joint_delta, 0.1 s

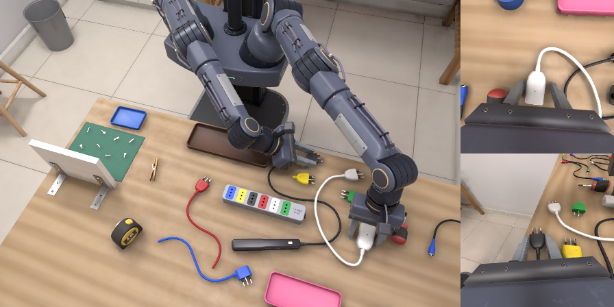R joints -42 93 6 25 38 59 92, 448 422 16, -29 78 -55, 93 37 3, 34. L joints 24 65 -63 22 53 75 134, 623 610 17, 29 6 -96, 3 -100 -5, 56. Torso joints 398. Camera 991 441 891, -46 -23 -86, -38 93 -5

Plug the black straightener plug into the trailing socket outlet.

R500502500497500501501490 L500500500500500500500460
